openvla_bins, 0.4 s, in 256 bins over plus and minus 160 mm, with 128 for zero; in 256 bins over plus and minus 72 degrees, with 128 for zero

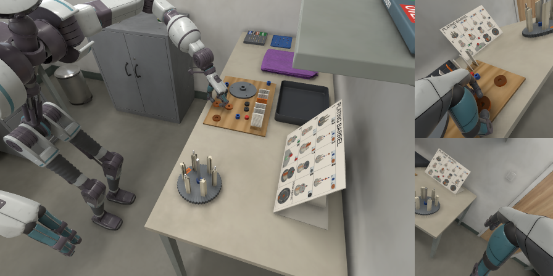R -352 205 506, 2 68 73, 96 19 -19, 119, tips 21 -14 152, 30 130 154, 6 130 155. L 54 -184 1284, -1 72 69, -77 -44 45, 19, tips 25 -30 134, 26 -84 135, 9 -54 82. Base. Camera 844, -2 -68 -73

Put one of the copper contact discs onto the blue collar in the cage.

128 128 128 128 128 128 255 128 128 128 128 128 128 128 128 128 119 136 63 129 128 129 9 128 128 128 128 128 128 128 127 127 128 128 128
